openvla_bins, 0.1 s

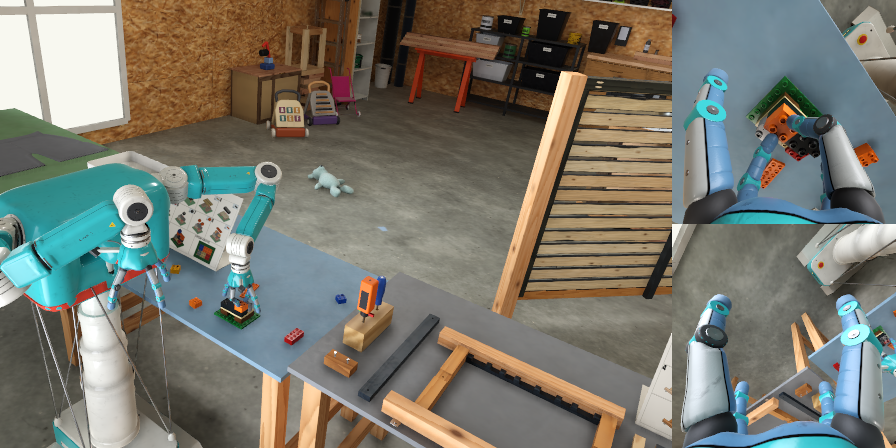R -440 150 1169, -10 89 45, 57 -32 76, 126, tips 0 -73 123, 72 0 123, 0 72 123, -72 0 123. L -316 260 1731, -6 90 43, -56 33 -76, 18, tips 0 13 123, 75 0 122, 0 -18 123, -76 0 122. Base. Camera 1129, 10 -89 -45

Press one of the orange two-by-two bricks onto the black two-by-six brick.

128 128 128 128 128 128 255 128 128 128 128 128 128 128 128 128 128 128 128 128 130 129 128 128 128 6 128 128 128 128 128 128 128 128 128 128 128 128 128 128 128
